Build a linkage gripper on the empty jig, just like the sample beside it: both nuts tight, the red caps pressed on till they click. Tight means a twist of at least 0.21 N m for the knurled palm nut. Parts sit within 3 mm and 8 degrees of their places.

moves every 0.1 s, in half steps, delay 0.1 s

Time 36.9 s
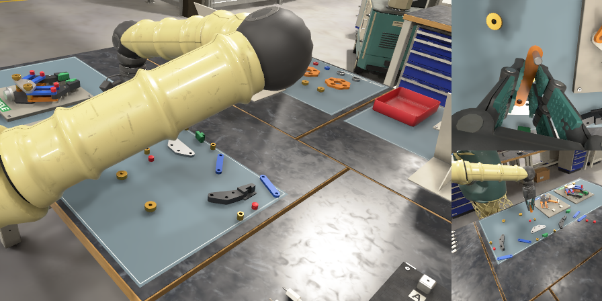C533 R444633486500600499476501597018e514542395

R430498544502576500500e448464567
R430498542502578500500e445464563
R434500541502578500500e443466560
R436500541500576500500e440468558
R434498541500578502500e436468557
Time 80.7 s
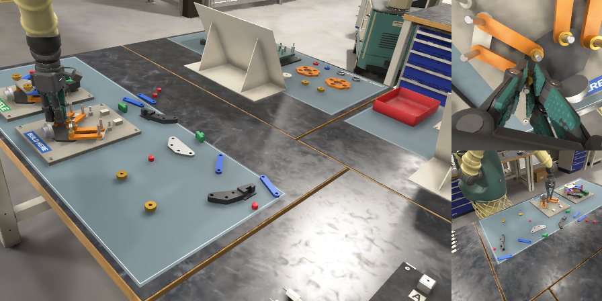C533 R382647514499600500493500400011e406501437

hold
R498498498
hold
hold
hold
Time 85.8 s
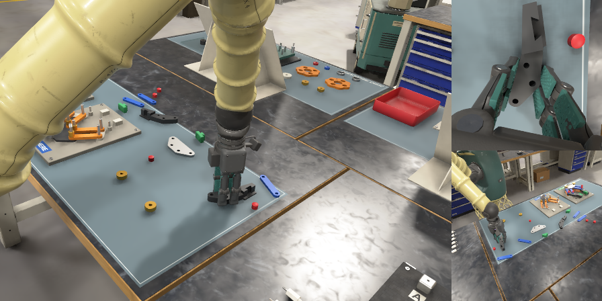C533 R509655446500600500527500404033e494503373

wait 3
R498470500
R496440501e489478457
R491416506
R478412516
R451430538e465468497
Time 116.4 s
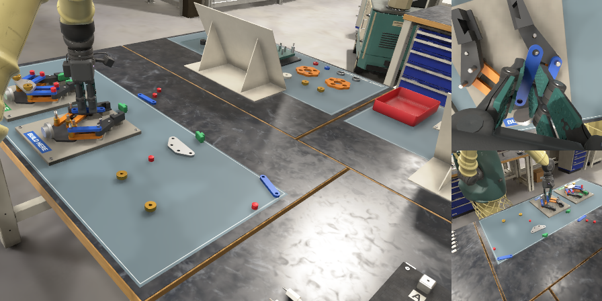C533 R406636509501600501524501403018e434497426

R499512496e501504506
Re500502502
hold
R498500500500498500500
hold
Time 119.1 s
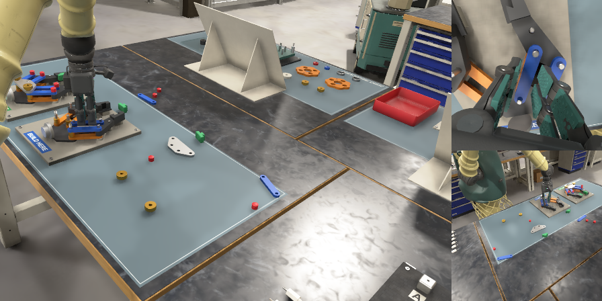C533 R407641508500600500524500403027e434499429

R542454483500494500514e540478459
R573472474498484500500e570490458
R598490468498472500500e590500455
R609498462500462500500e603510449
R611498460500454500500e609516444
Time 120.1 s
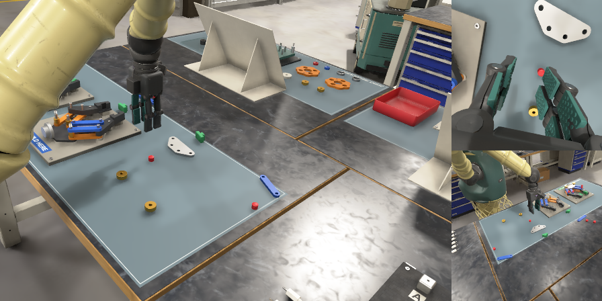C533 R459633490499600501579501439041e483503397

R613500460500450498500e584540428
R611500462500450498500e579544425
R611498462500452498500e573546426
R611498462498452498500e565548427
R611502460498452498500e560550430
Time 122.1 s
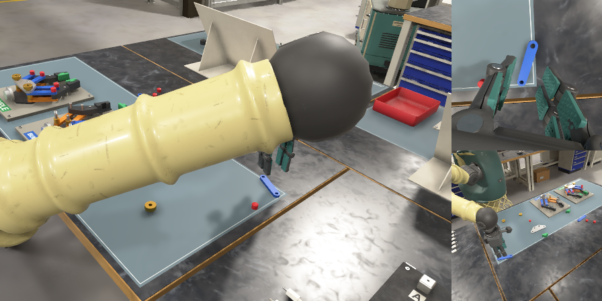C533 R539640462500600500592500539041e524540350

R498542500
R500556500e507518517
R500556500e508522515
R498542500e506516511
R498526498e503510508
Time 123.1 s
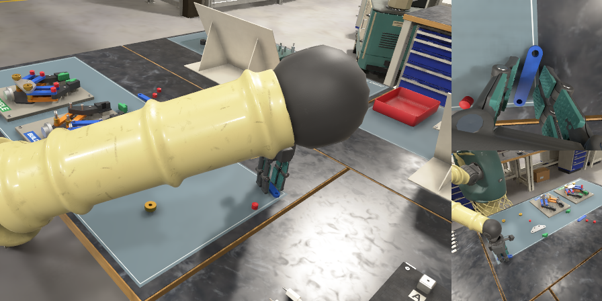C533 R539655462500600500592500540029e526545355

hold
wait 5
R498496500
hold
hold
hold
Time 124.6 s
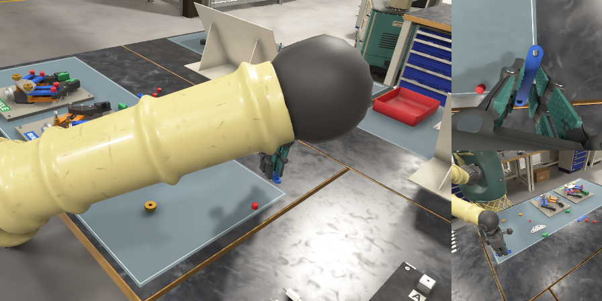C533 R537639463500600501592500539018e523539351

R413456538498510500500e475454534
R391478544500512500500e470454551
R386492545500516500500e469456558
R382498547500518502500e466458566
R382500549502518502500e462460569
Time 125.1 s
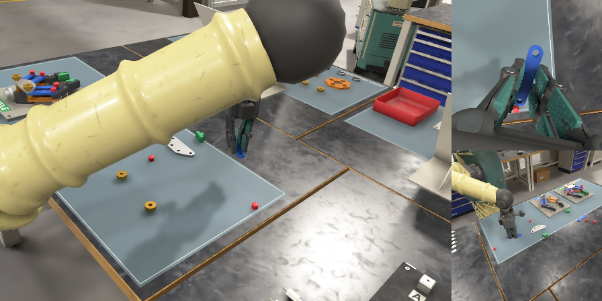C533 R509633475501600499596499527018e515526366

R380500549502518502500e457462572
R380498549502518502500e453464576
R380498547500518502500e447464577
R380500547500518502500e444468578
R380500549502518502500e440472578
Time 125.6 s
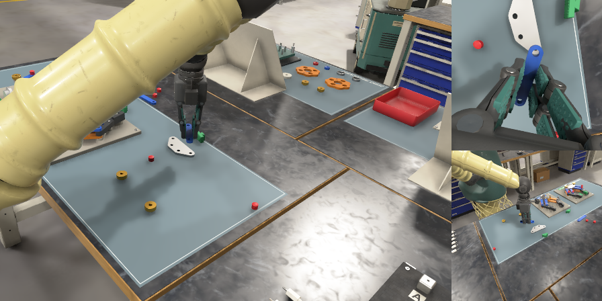C533 R476633488501600499600500510018e500516387

R382500549502518502500e437472577
R382498549502518502500e433476577
R382500549500518502500e429480576
R382500549500518500500e425482575
R380500549502518500500e422486571
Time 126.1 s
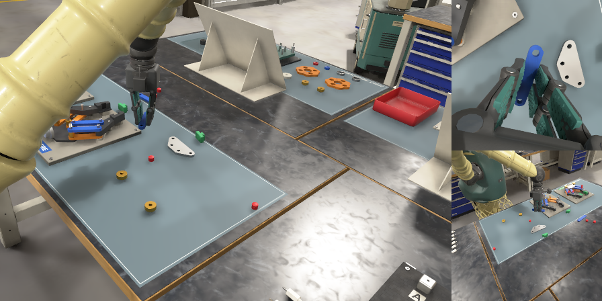C533 R447633500500600499600499494018e485510405

R380498549502518502500
R382498547500518502500
R384498549502516502500e415496562
R382500549502516502500e418502560
R386502546502512502500e418506558
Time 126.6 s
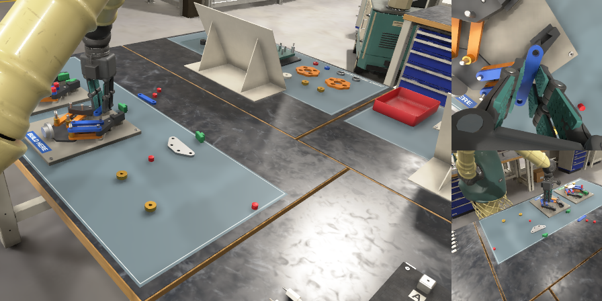C533 R411633514501600500597499476018e456507427

R393502543502508502500e423510551
R422510533e445514539
R454518519e468516529
R481516509e488512516
R496510503
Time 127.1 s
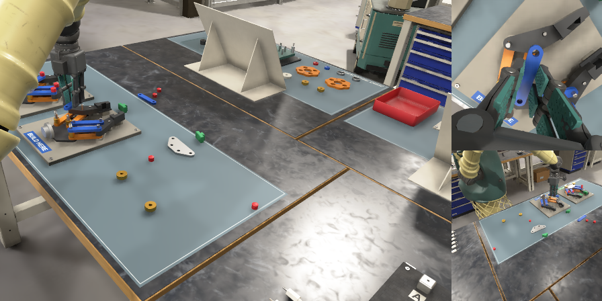C533 R393636522500600500596500473018e443510437

R500506500500502500500
R500504500
hold
hold
hold
hold
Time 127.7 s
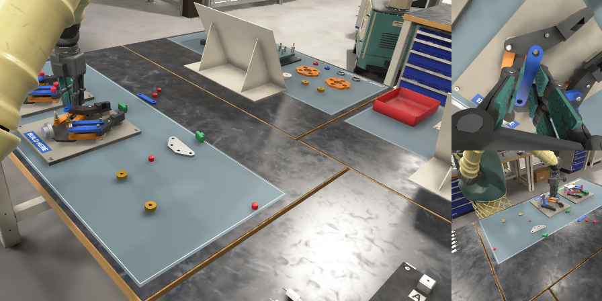C533 R393637522500600500596500472018e443510438

R502500500
R502504498
R500508498
R498512498500498502500
R500512500
R502510500500500500500
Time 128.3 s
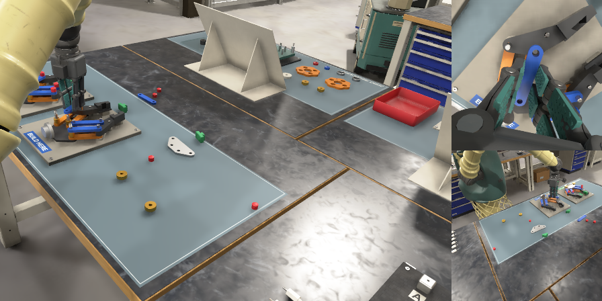C533 R393640521499600500596501473018e443511438

R500510498
R498510498
R498510500
R500510500
R500510500
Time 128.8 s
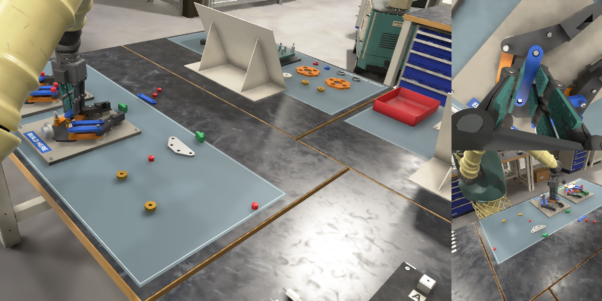C533 R394642521500600500596500473018e442512439

R498510500
R498508500
R500504500500500500510
R500500500500500500509
hold
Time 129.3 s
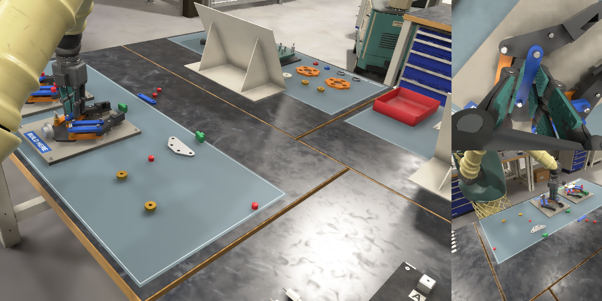C533 R394644521499600500596500473026e442513440

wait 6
R500500498
hold
R500500500
hold
R500498500
R500480500
R500458502e512486484
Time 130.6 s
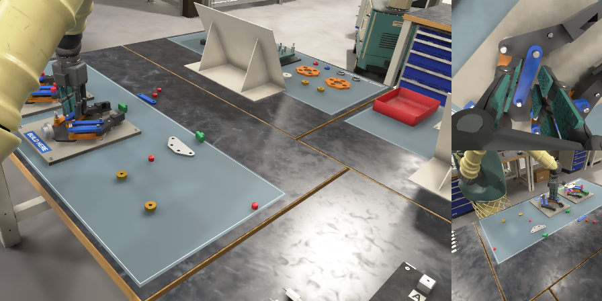C533 R394643521499600500596500473027e442512439

R508448511500498500500
R522454525500492500511
R538470551500478500500
R554486570500462500500
R566498585500448500500e551568530
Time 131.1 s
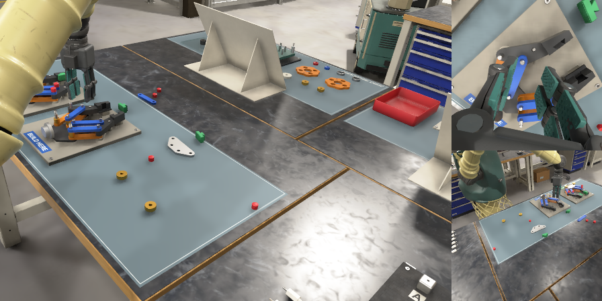C533 R402633532499600500599501489038e449516439

R573502590500442500500e548578535
R575502591500440498500e536578537
R572502594502440498500
R572508594502440500500
R573514592502440500500
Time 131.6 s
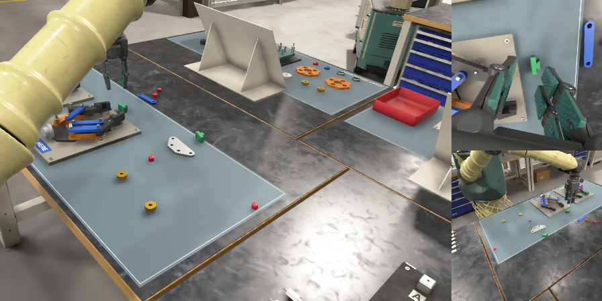C533 R422633557499600499590501544038e458537450

R571524588502444500500e497588543
R562530581502450498500e485590545
R547526563502466498500
R529518542502486498500
R514508522504496497500
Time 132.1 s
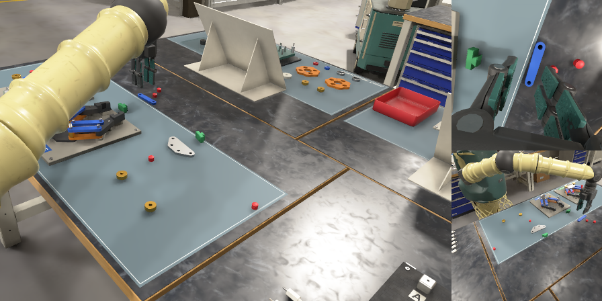C533 R438639576499600499567501574038e455558460

hold
R498500500502500500500
hold
R498502500500500500492
R498518500
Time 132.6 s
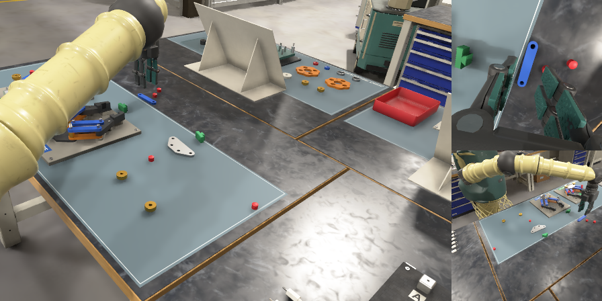C533 R438640577500600500567500574032e454559460

R498538500500498500500
R500554500
R500556500
R500544500
R500528498
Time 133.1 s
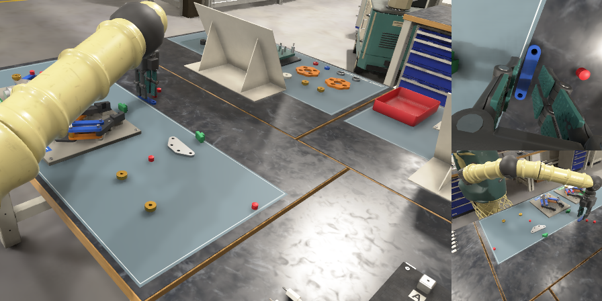C533 R438652577500600500566500575030e454564462

R500512500
R500504500
hold
R498500498500500500471
hold
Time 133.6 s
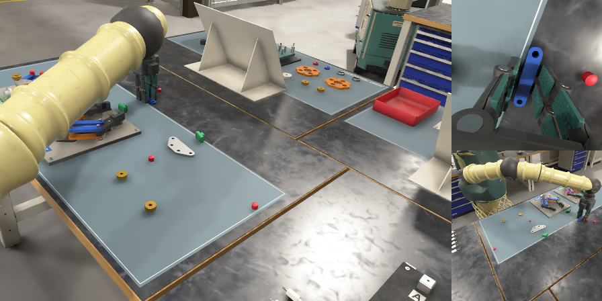C533 R438655577500600500566500575029e454566462

hold
R500500500
Re506506499
hold
hold
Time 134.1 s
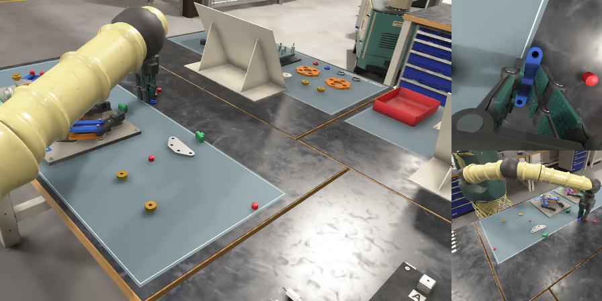C533 R438655577500600500566500575018e455566462

hold
R500472500
R500444500
R495424497
R490424489500504500500
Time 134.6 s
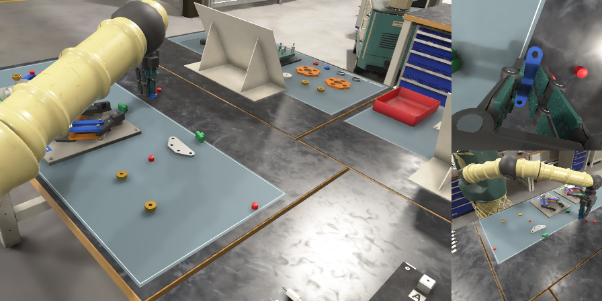C533 R438645577500600500566500575018e455561461

R478436479500514500500
R464454463500524500500e512446476
R445468444500536500500e513436470
R430480430498546500500e507428465
R420490420498552500500e499426466
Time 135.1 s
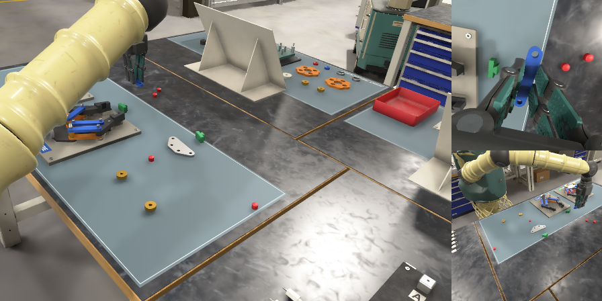C533 R426633565500600501584499554018e457543453

R415498414498556500500e491428467
R415500412498556502500
R415498412498556502500
R415498412498558500500
R413498413498556500500e451432471
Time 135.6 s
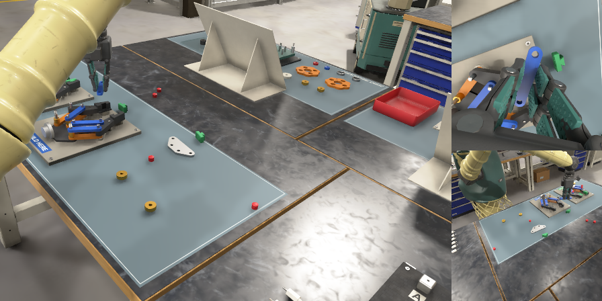C533 R403633541500600501600500503018e450522444

R414500416500550500500e451440473
R423502423500542500500
R442508442498524502500
R462514466498508502500
R483516484
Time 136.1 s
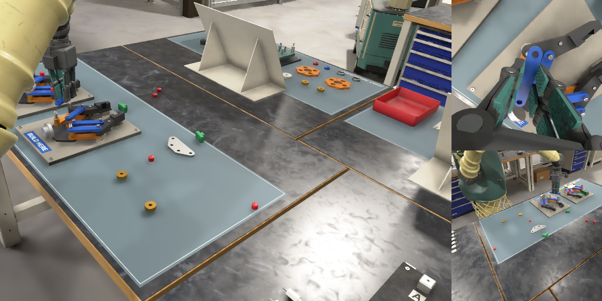C533 R385634523500600500596500473018e438510439

R495510497
hold
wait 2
R500500500
R500504500
R500508500
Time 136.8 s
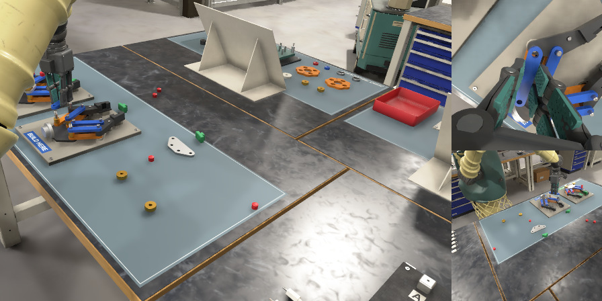C533 R385636523500600500596500473018e438510440

R500512502
R500512502
R500510500
R500510498
R498510498
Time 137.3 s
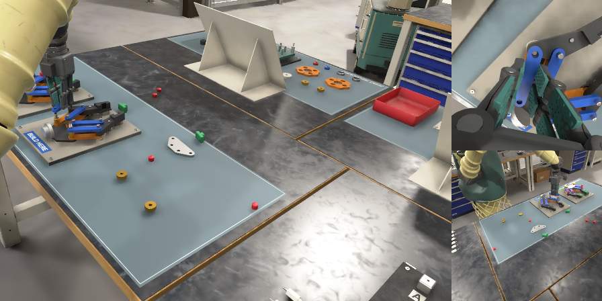C533 R385639523500600500596500473018e437512441

R498510500
R500510500
R500512500
R500512500
R500510500
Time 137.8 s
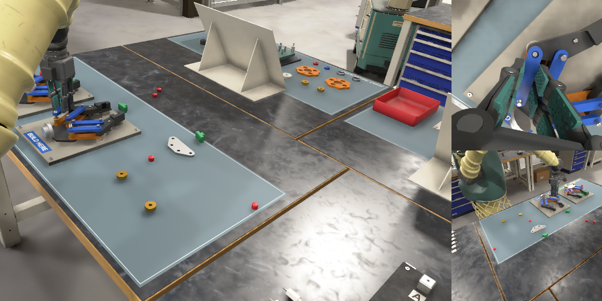C533 R385642523500600500596500473018e436513442

R500510498e507510505
R498508498e507508505
R500506500500500502510e502504502
R500502500500500500509e500502500
R500500500500500500500e500502500
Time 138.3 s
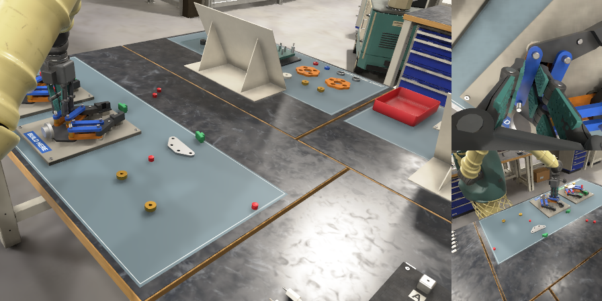C533 R385644523499600500596501473021e437515443

Re500498500
hold
hold
hold
R500474500
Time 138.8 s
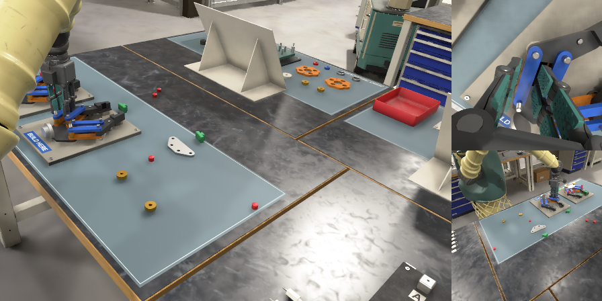C533 R385644523499600500596501473027e437514443

R504450499500502500500
R527444492500510500500
R552456486500520500540e533472462
R580474481500542500540e534470458
R598490476500566500540e522466458
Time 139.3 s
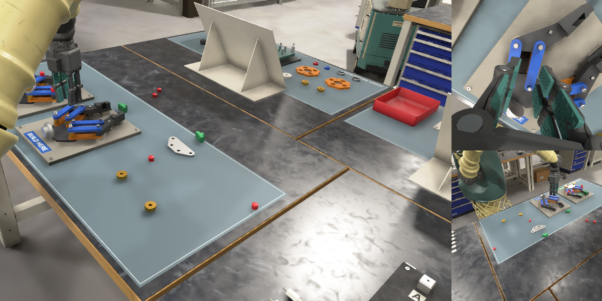C533 R396633520499600500590501456048e443507434

R601496474500576498500e512466460
R599498474500578498500
R599500476500580500500
R599498476500578500500
R601498474500578498500e500478472
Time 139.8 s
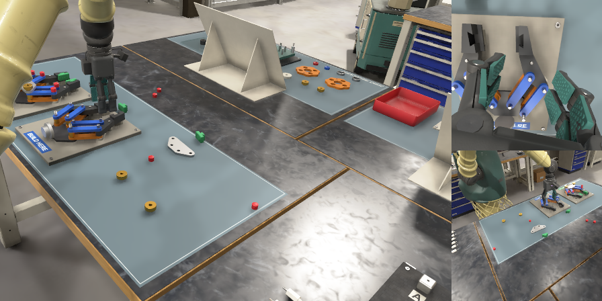C533 R423633513499600501536501407069e445498424

R599498472500580498500e500480476
R597500474498578498500e495484483
R598502476498578498500e492488489
R598510476500578498500e491492495
R598514476500576498500e494498501
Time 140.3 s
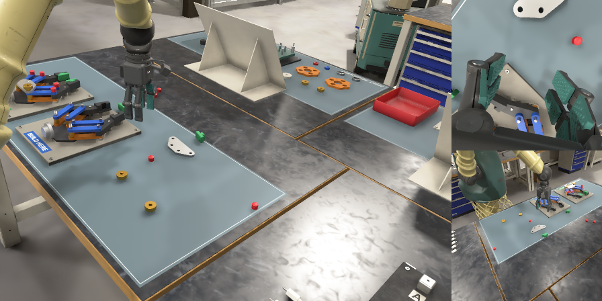C533 R448633507499600500468500405069e445495419

R599520474500572498500e501504506
R597524474500564498500e509510507
R578522480500542498500
R552516486500518498500
R525506494500504498500
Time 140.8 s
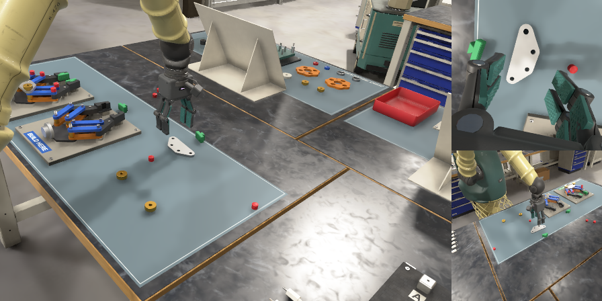C533 R474639501500600500423500437069e448497420

hold
hold
hold
R498522500500500500493
R498544500
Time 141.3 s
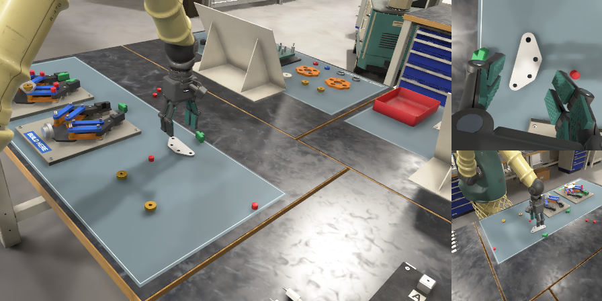C533 R474641500500600500422500437067e449498421

R496560503
R496560503e513530528
R498546500
R500528498
R500514498
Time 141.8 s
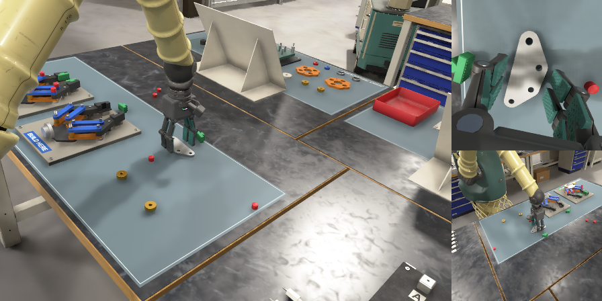C533 R474655501500600500422500437062e451505428

hold
hold
R500498500500500500460
R498500500500500500460
R498500500500500500460
